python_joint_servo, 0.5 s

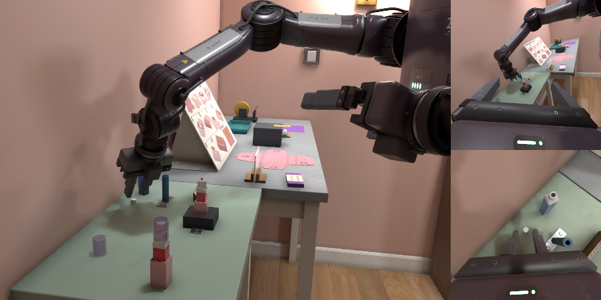R joints 97 19 -128 64 -69 -8 17, 643 -287 40, 26 -44 -86, -86 -51 0, 29. L joints -24 41 34 143 -62 29 -145, 342 120 278, 29 -95 -13, -90 -22 -37, 110. Torso joints 741. Base. Camera 579 622 359, -15 -96 -24, -99 15 3
right.servo_j([1.701, 0.327, -2.237, 1.119, -1.209, -0.144, 0.300])
right.gripper.move(0.029)
left.servo_j([-0.411, 0.710, 0.600, 2.504, -1.087, 0.505, -2.534])
left.gripper.move(0.110)
torso.move(0.741)
base.move(0.000, 0.000, 0.000)

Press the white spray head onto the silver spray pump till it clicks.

right.servo_j([1.633, 0.332, -2.208, 1.041, -1.180, -0.178, 0.241])
left.servo_j([-0.410, 0.710, 0.603, 2.505, -1.087, 0.507, -2.531])
